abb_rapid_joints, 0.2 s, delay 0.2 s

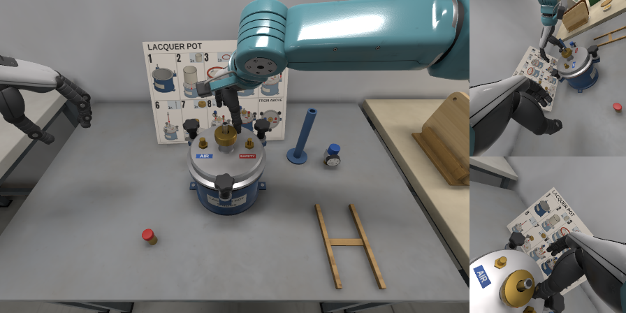R joints 115 17 -100 97 68 -65 68, 560 13 970, 0 0 -100, 94 34 1, 82, tips 10 2 125, 21 99 126, 4 99 125. L joints 103 79 -71 120 102 -70 -1, 449 287 1033, 0 0 -100, -71 70 0, 42, tips 15 -18 125, 21 -75 125, 4 -75 125. Torso joints 230. Base. Head 0 50. Camera 178 -1 1279, 64 0 -77, 0 -100 0
T_ROB_R: MoveAbsJ [114.8,17.0,-99.7,96.6,67.9,-65.4,67.7], vmax, fine, tool0;
T_ROB_R: g_MoveTo 82.3;
T_ROB_R: Set_thumb [10.2,1.8,125.1];
T_ROB_R: Set_index [21.1,98.9,125.6];
T_ROB_R: Set_middle [4.0,99.3,125.4];
T_ROB_L: MoveAbsJ [103.0,79.2,-71.2,120.4,102.2,-70.3,-1.4], vmax, fine, tool0;
T_ROB_L: g_MoveTo 42.0;
T_ROB_L: Set_thumb [15.3,-18.2,124.6];
T_ROB_L: Set_index [21.4,-75.1,125.3];
T_ROB_L: Set_middle [3.9,-75.3,125.1];
Set_torso [229.7];
Set_base [0.0,0.0,0.0];
Set_head [-0.1,50.0];

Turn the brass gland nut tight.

T_ROB_R: MoveAbsJ [115.4,12.4,-99.5,98.5,67.2,-68.1,73.8], vmax, fine, tool0;
T_ROB_R: g_MoveTo 91.9;
T_ROB_R: Set_thumb [14.5,-7.6,124.2];
T_ROB_R: Set_index [21.1,98.8,125.6];
T_ROB_R: Set_middle [4.0,99.5,125.4];
T_ROB_L: MoveAbsJ [102.8,79.1,-71.4,120.2,102.1,-70.2,-1.6], vmax, fine, tool0;
T_ROB_L: Set_thumb [15.2,-18.3,124.5];
T_ROB_L: Set_index [21.8,-75.6,125.3];
T_ROB_L: Set_middle [3.5,-75.5,125.1];
Set_base [-0.1,0.1,0.0];
